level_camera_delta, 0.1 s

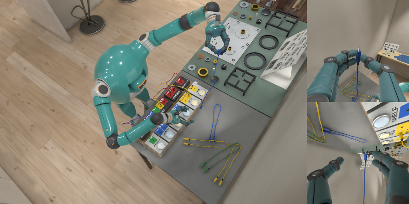R 43 1328 611, 78 55 29, -36 2 93, 69, tips 0 -44 145, 12 43 147, -12 43 147. L 177 809 675, 2 9 -100, -100 -1 -2, 6, tips 0 13 145, 12 -10 146, -12 -10 146. Base. Camera 1475, -12 87 48, 99 13 0

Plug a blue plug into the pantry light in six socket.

R500500500500500500501t500500500i500500500m500500500 L500500500500500500494t500485493i500513494m500513494 B500500500
